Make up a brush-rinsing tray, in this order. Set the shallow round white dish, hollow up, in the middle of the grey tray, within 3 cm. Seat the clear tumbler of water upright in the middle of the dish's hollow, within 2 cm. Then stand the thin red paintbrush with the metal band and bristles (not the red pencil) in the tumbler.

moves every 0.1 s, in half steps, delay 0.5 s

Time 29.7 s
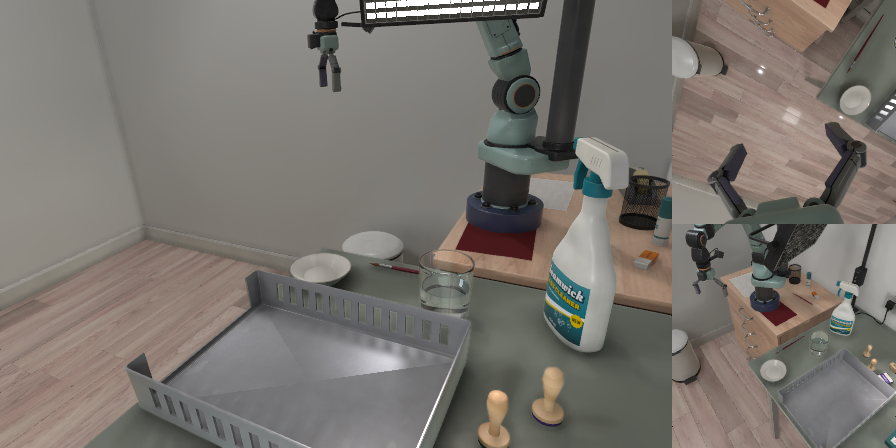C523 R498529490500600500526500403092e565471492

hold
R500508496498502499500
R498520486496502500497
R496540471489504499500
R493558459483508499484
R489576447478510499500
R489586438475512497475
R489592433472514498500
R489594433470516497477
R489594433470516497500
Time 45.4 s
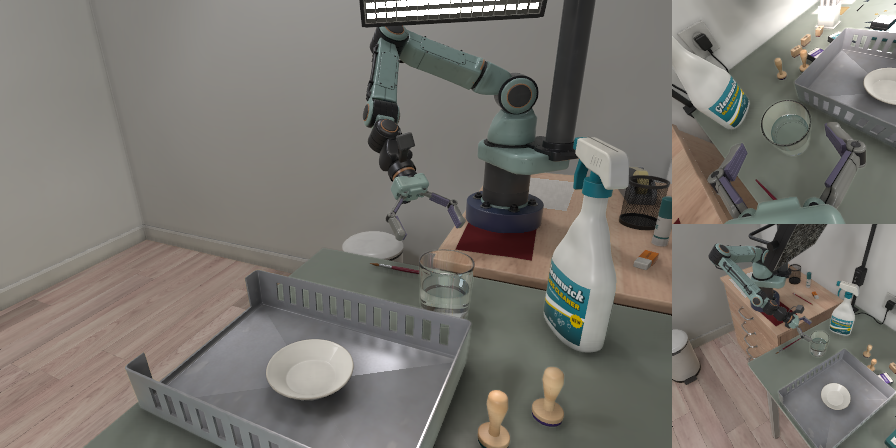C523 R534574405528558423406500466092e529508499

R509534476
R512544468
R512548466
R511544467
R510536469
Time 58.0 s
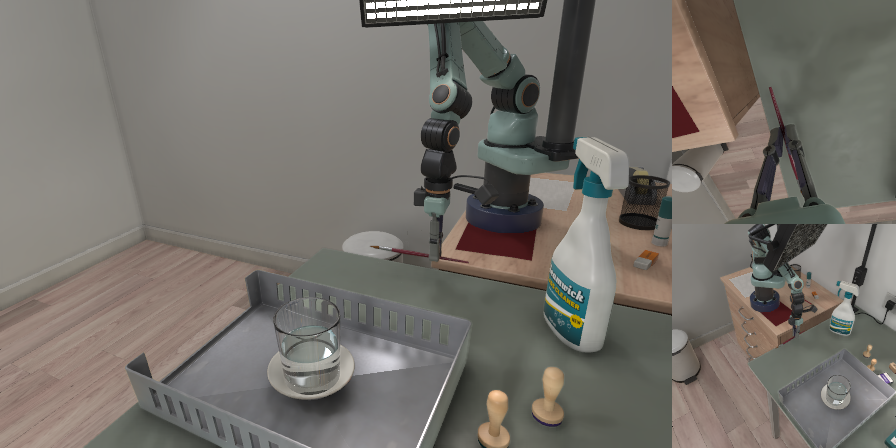C523 R540591423500600500457500410005e548489466

R455492483481508493500
R439488474473512492500
R426482465466516488500
R419474460464518488500
R419464456462518487500
R421456452462518487500
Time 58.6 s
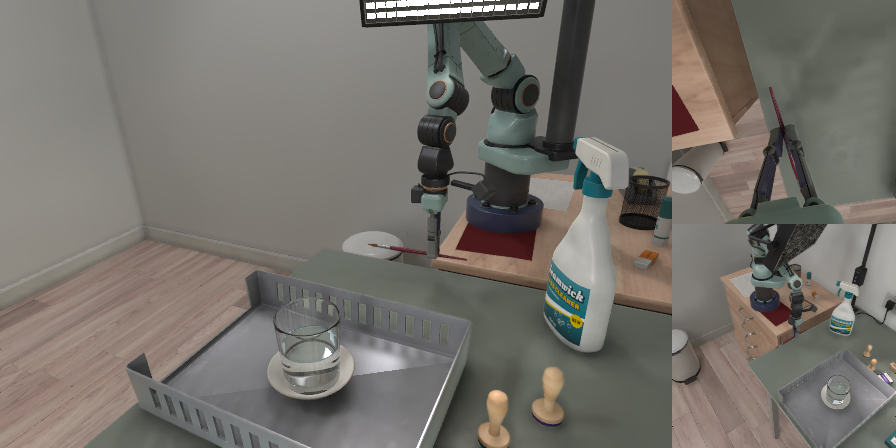C523 R538589423501600498456498410005e548489467

R423448447462518487500
R428440442462518487500
R433434436461518489500
R440430430461518489500
R446428422459518488500
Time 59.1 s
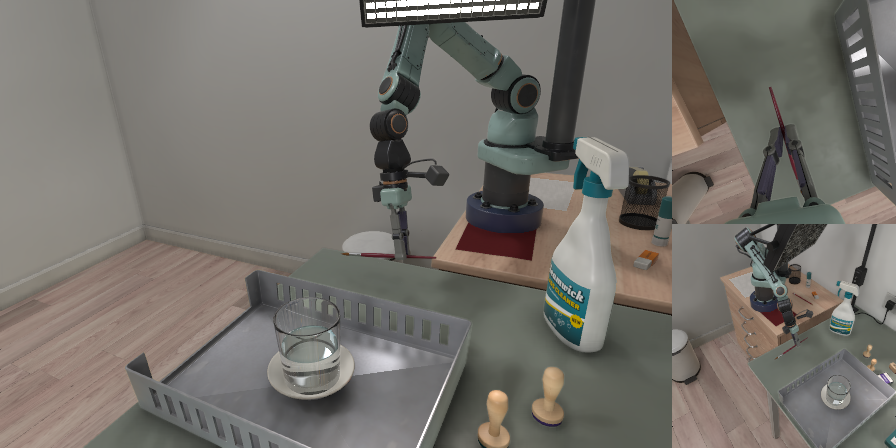C523 R522585415508596473445482418005e540494476

R453426416460518486500
R463426408462518487500
R474428400464518488500
R486436392464518488500
R499446387466518488500
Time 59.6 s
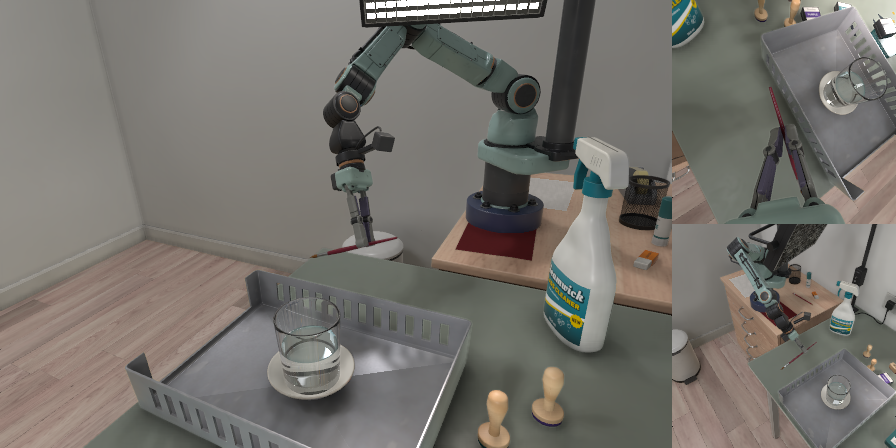C523 R506571401512583445432466435005e534501481

R512462384467516489500
R521478384469514490500
R522500400476512491500
R516522423481510493500
R502546457488506497500
